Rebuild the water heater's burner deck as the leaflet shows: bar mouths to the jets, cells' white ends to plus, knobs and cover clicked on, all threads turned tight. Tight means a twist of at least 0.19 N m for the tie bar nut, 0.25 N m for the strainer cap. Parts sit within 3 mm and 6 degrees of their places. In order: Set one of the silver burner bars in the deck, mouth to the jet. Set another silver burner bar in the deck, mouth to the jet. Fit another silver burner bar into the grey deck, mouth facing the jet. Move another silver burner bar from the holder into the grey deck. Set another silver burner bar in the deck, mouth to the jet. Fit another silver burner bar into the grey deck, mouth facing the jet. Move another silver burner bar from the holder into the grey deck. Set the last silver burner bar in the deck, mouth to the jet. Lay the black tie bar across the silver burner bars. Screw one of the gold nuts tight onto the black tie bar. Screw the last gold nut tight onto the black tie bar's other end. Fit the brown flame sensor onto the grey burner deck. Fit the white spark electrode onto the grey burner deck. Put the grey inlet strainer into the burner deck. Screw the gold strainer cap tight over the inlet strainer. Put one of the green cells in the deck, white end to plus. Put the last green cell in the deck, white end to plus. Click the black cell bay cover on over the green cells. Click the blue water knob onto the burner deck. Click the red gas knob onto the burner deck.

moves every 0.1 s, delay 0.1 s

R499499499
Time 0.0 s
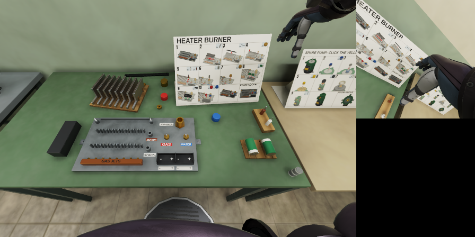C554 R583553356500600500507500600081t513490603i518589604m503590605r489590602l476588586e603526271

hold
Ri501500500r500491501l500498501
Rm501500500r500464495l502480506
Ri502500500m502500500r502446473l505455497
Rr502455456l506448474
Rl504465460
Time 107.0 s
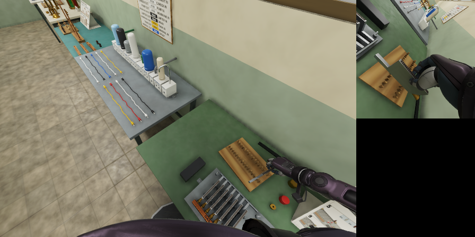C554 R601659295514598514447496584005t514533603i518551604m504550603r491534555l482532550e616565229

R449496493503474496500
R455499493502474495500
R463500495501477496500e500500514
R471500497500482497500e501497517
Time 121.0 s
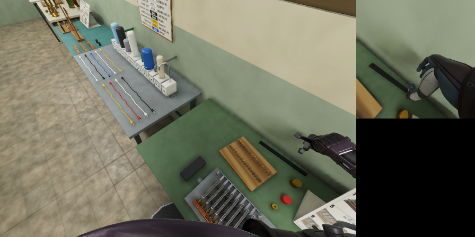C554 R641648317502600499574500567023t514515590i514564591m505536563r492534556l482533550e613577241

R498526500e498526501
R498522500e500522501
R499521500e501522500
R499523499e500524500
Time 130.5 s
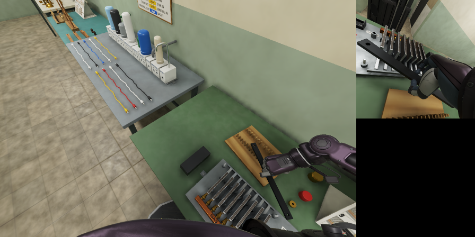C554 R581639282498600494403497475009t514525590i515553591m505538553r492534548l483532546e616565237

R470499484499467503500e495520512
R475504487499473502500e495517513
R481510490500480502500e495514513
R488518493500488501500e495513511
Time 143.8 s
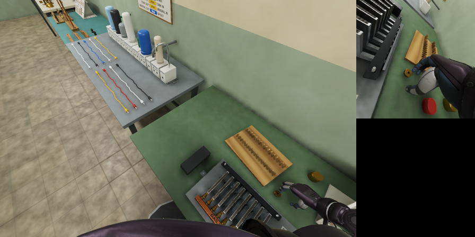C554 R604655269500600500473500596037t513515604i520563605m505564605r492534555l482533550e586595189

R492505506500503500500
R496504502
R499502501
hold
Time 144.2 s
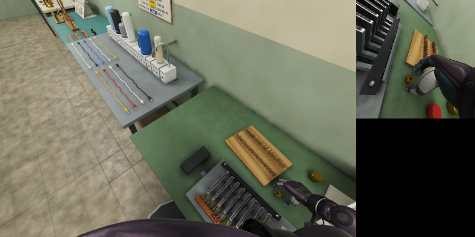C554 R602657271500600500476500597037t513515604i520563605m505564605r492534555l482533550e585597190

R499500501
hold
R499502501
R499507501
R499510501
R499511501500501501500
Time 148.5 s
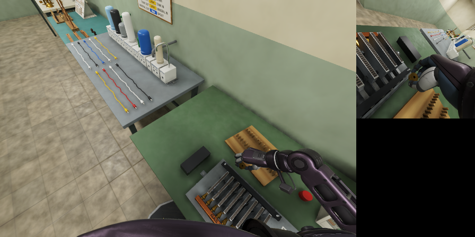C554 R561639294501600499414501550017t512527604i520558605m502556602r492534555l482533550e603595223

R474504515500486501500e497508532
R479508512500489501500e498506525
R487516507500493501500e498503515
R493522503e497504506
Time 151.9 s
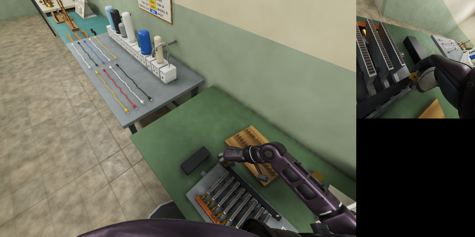C554 R553652298500600499407500536021t512525604i520559605m502560602r492534555l482533550e601600231

R504499503m501490498
R509499520m501489497
R512500528m501487496
R503501524m501486496
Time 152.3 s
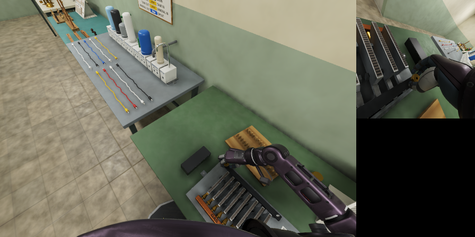C554 R554651300499600499407500536021t512525604i521560606m502558603r492534555l482533550e601600234

R489500515m501495498
R478500495i499496499m500501501
R477499475t501495500i499500500m501507503
R491500467501500500500t501495500m501508504
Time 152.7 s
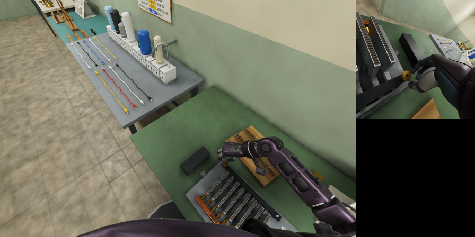C554 R551651303500600500407500536018t508524604i520557605m503550601r492534555l482533550e598602235

R506500470t509499500
R514499490t510505500i500501500
R514500511t502501500m501502501
R511501525
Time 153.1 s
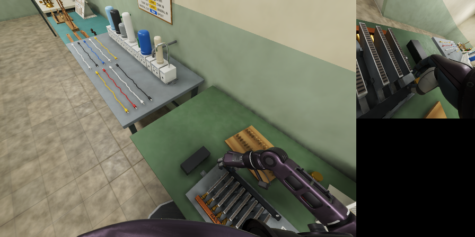C554 R552651295499600500407499536027t514519604i520558605m505559605r492534555l482533550e602598231

R512501530
R503501524m499494499
R488500515
R477500495m500499500
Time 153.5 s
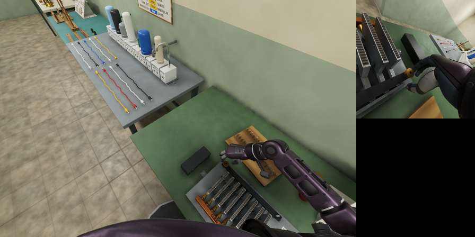C554 R555652304499600500407500536027t513519604i520560605m505558605r492534555l482533550e599601237

R477499475m500501500e499503483
R492499468
R507500471
R515499491t505506500
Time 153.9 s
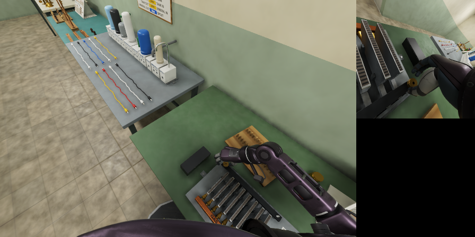C554 R549651296500600500407500536030t511517605i520559605m505558605r492534555l482533550e601599230

R514500511t501502500
R511500525
R512501530
R503501523
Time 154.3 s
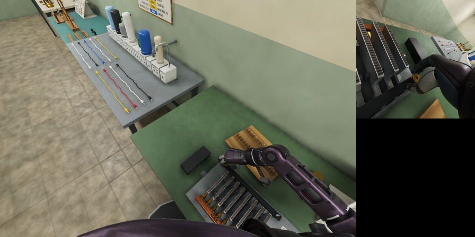C554 R555651300499600500407499536030t513520605i520562606m505562606r492534555l482533550e601599235

R488500514m500498500
R477500495
R477499475
R491500468m500501500
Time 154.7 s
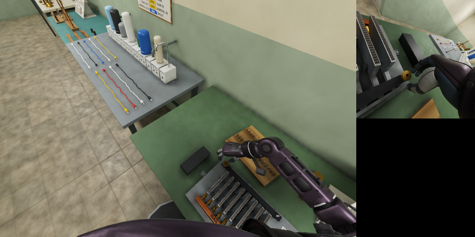C554 R550651303500600500407500536028t511518605i520559605m505559605r492534555l482533550e599602235

R507500471
R515499491t505505500
R514500511t501502500
R511501525
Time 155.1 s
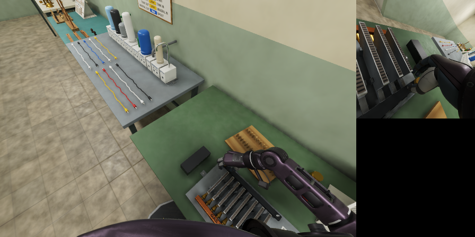C554 R553651295500600500407500536028t513519605i520559605m505561605r492534555l482533550e602598231

R511501529t499500500m500496499
R502500524m500494499
R488500515
R477500495i500497500
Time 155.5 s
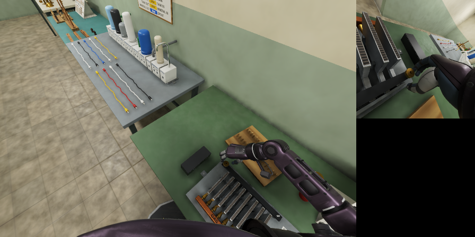C554 R555651304499600500407500536027t512520605i520560605m506559605r492534555l482533550e600601237

R477499475m500501500
R491499467m500501500
R507500471t506504500e511485476
R513500484t506506499i500501500e509487484
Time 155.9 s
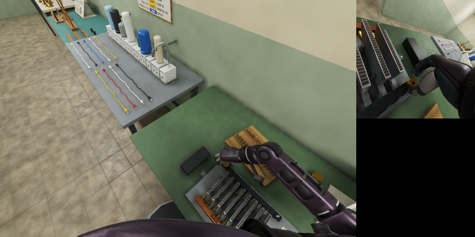C554 R549651296500600500407500536030t510517605i520559606m506559605r492534555l482533550e601598231

R509500494t502502500
hold
Rt499499500
hold
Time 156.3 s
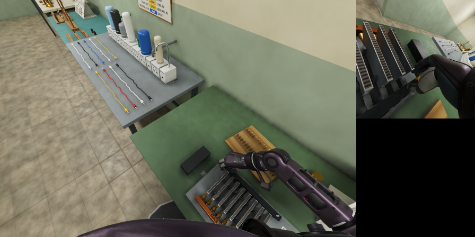C554 R553651294500600500407500536027t513520605i520559606m506559605r492534555l482533550e603597229

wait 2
R499501500
hold
R499501499
hold
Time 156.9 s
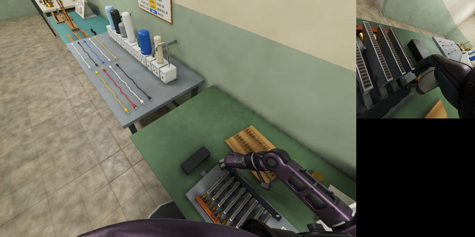C554 R553652294500600500407500536028t513519604i520560606m506559605r492534555l482533550e603597229

hold
hold
R502499511
R505499521
R509500528
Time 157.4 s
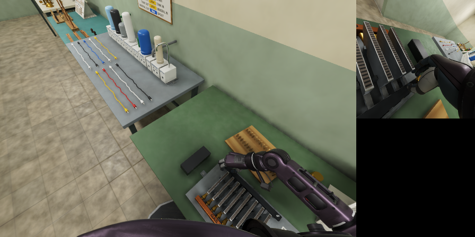C554 R553652295500600500407500536029t513519604i520560606m506562606r492534555l482533550e602598232

R510500528m498495499
R499501521i499498500m499494499
R484500510i498494499m500498500
R476500488
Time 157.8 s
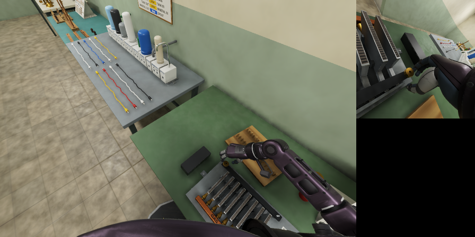C554 R554652304499600500407500536028t513519604i520560606m505558605r492534555l482533550e599601237

R480499471i500499500m500501500
R497499468
R510499476t506506500i501501500
R515500498
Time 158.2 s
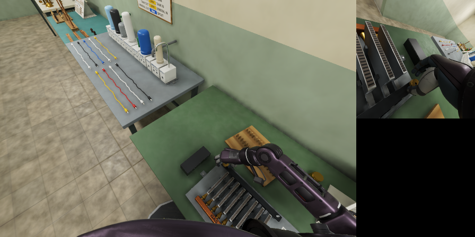C554 R550652296500600500407500536029t512517604i520559606m505559605r492534555l482533550e602598231

R513501516t501501500
R511501527
R510500528
R498500521i499498500m499494499
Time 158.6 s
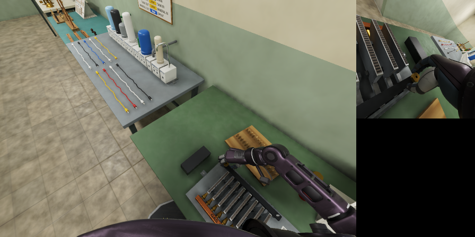C554 R555652300499600500407499536031t513519604i521563606m506562606r492534555l482533550e602599235

R484500510i498494500m500498500
R476500489i499497500
R480499471i500499500
R496500467e508489474
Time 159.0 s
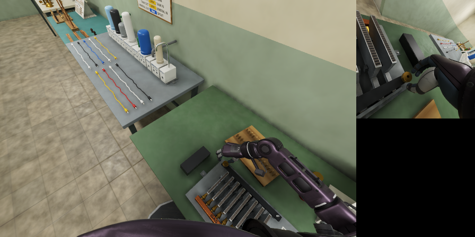C554 R550652302500600500407500536030t509517604i520559606m505559605r492534555l482533550e600600234

R510500476t506506500i500501500e510486479
R516500498
R513500516t500501500
R510500527
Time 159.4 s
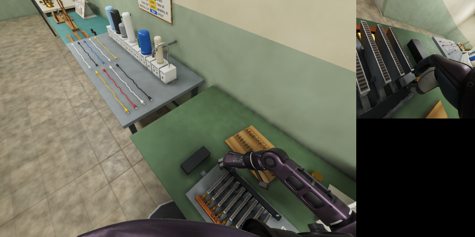C554 R553652296499600500407500536028t513520605i520559606m506561606r492534555l482533550e602597232

R510500529
R499500522m499494498
R484500510i499494499m500498499
R476500488m500500499
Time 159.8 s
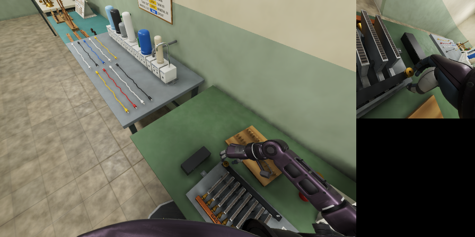C554 R554652304499600500407500536027t513520605i520560606m505558605r492534555l482533550e600601237

R480499471i500499500m500501501
R497500468
R510500477t506506500i500501500
R516500498
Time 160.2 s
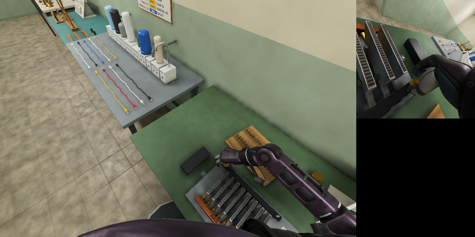C554 R550652296500600500407500536029t512518605i520559605m505559606r492534555l482533550e602597231

R513500516t501501500
R510500526m500500499
R510500528m499495498
R498501521m499494498
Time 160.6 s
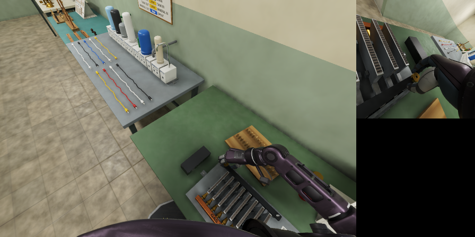C554 R555652300499600500407499536030t513520605i521563606m506562606r492534555l482533550e602598235

R484500510i499494500m500498500
R476500489i500497500
R480499472i500499500m500501500
R497500468t501501500
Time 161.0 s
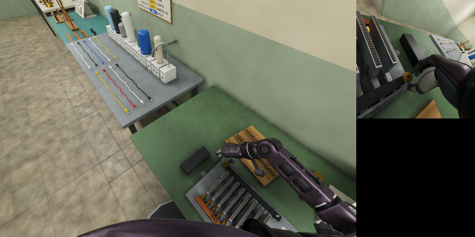C554 R550652301500600500407500536030t509516605i520558606m505559605r492534555l482533550e600600235

R510499476t506506500i500501500
R516500498
R513500516
R510501527
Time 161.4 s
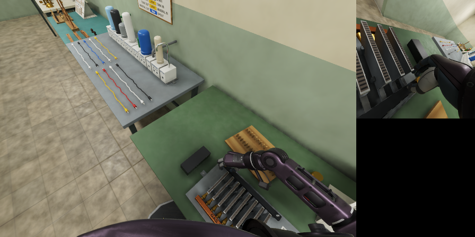C554 R553652296499600500407500536028t513520605i520559605m506562605r492534555l482533550e603596232

R510500528t499500500m499495500
R498500521
R485500512i499494499m500498500
R482500505
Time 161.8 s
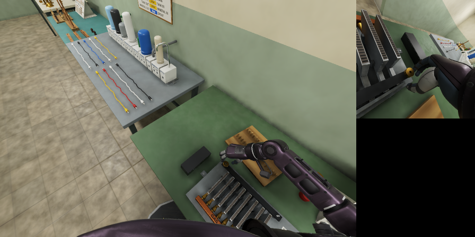C554 R554652304499600500407500536027t512520605i520560606m505559606r492534555l482533550e600600238

Ri500499500
Rm500501500
hold
hold
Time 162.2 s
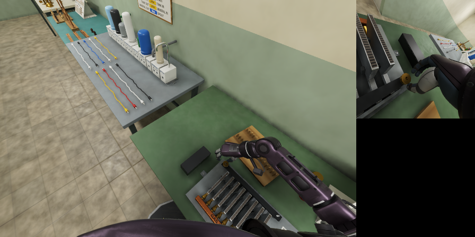C554 R551652305500600500407500536027t512520605i520559605m505559605r492534555l482533550e600601239

R493500484e501499487
R489500469
R498500466t501500500
R510499476t508505500
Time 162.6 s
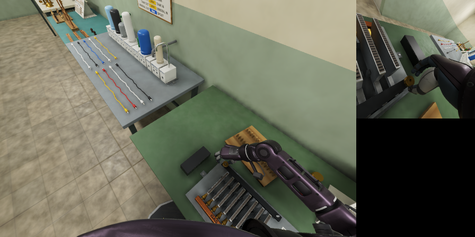C554 R549653298500600500407500536032t507514605i520559606m505559605r492534555l482533550e601599232

R515499498
R513500516t501501500
R510501526
R510501528m499495499
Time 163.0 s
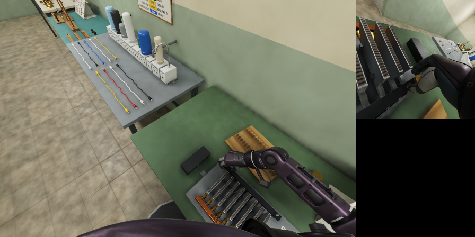C554 R554652298499600500407499536030t513519605i520559606m506565606r492534555l482533550e603598234

R498501521m499494499
R485500510
R476500488m500500499
R480499472m500501500
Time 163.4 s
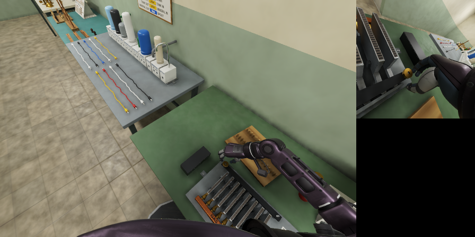C554 R552653304499600500407500536027t513519605i520559606m505558605r492534555l482533550e600601237

R496499468
R510499477
R516500498t502503499
R513501516
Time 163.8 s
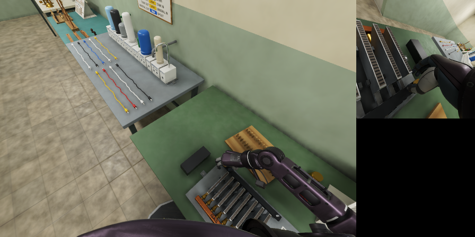C554 R552652295500600500407500536028t512519605i520559606m505559605r492534555l482533550e604596231

R510501526
R510500529m499495499
R499500522m499494498
R484500510m500498500
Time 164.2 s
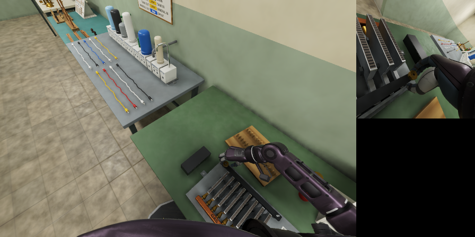C554 R556653303500600500407500536029t513520604i521563606m505560605r492534555l482533550e602598237

R476500489
R480499471
R497500468
R510500476
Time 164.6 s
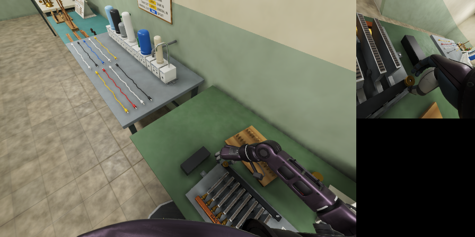C554 R549653298500600500407500536032t509515604i520559606m505559606r492534555l482533550e602598233

R516500498m500501500
R512500516
R510500526
R510500529m499495499
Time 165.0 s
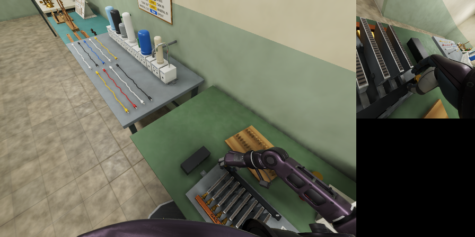C554 R554653298499600500407499536030t513519604i520559606m506565607r492534555l482533550e603597235

R498501521m499494498
R484500510m500498499
R476500488e494508495
R480499471e502499481
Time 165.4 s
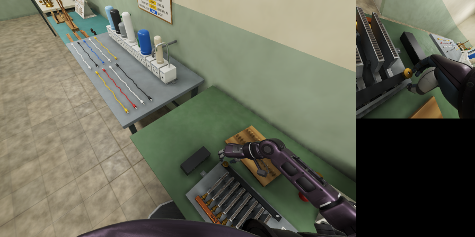C554 R552653304500600500407500536027t513520604i520559606m505558605r492534555l482533550e600600237

R496499468e509489476
R510499477t505507500
R516500498
R513501516t500501501
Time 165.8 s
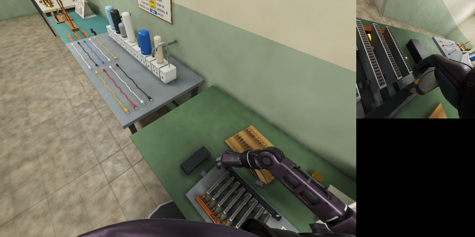C554 R552652295500600500407500536027t513519604i520559606m505559605r492534555l482533550e604596231

R511501526
R510500528t500499500
R498500521m499495499
R484500510i499494499
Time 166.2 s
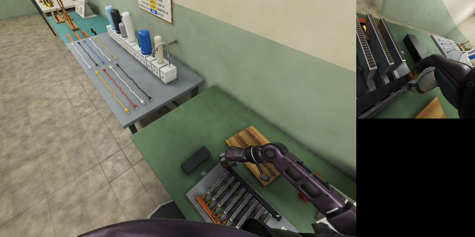C554 R556653303500600500407500536029t513520605i521563606m505559605r492534555l482533550e602598237

R476500489m500500501
R480499473i500500499
R495499479i500501500m500501500
R507499496t505507500
